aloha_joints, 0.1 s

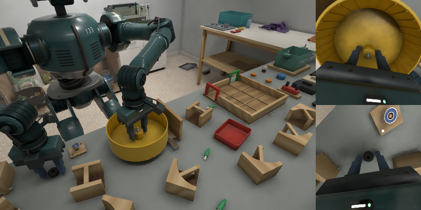R joints 87 58 -92 107 87 -86 -102, 442 -268 18, 0 0 -100, 48 88 0, 42. L joints 100 8 -104 73 -77 81 -111, 510 -2 49, 0 0 -100, 12 -99 0, 45. Torso joints 259. Base. Camera 880 -225 477, -61 52 -59, 66 75 -2
[1.743, 0.139, -1.823, 1.271, -1.337, 1.407, -1.931, 0.41, 1.523, 1.014, -1.600, 1.871, 1.526, -1.509, -1.787, 0.39, 0.259, 0.000, 0.000, 0.000]

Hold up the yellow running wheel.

[1.741, 0.140, -1.824, 1.276, -1.339, 1.403, -1.928, 0.18, 1.576, 1.015, -1.560, 1.873, 1.578, -1.581, -1.789, 0.39, 0.259, 0.000, 0.000, 0.000]
